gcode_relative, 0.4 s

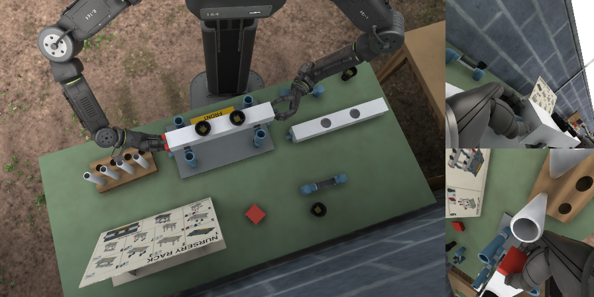R 404 -252 149, -1 100 -1, 2 -1 -100, 45, tips 14 12 105, 17 70 105, 3 70 105, -11 70 102, -23 66 92. L 298 139 151, 26 -97 0, -97 -26 0, 24, tips 12 -21 104, 18 -57 105, 3 -57 105, -10 -58 103, -23 -60 92. Base. Camera 700 -63 1215, -25 1 -97, 5 100 0

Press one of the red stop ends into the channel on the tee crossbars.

T1 G91 G1 X-3.0 Y9.4 Z-0.1 A0.4 B0.3 C-0.1 S30.2
T1 M100 (thumb) 2.4 0.3 -1.1
T2 G91 G1 X1.2 Y-6.4 Z0.0 A0.0 B0.0 C0.0 S23.9
